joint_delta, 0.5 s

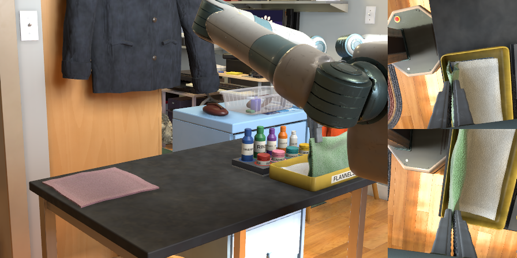R joints 103 67 -96 133 -75 95 -24, 398 -333 907, -14 0 -99, 99 0 -14, 5. L joints 109 -3 -100 105 114 -73 11, 397 -140 906, -14 0 -99, 99 -1 -14, 5. Torso joints 596. Base. Camera -535 1108 1274, 75 -63 -22, -64 -77 1

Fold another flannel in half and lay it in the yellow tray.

R469475490446474488467499 L470504484454489490454499 B500500500
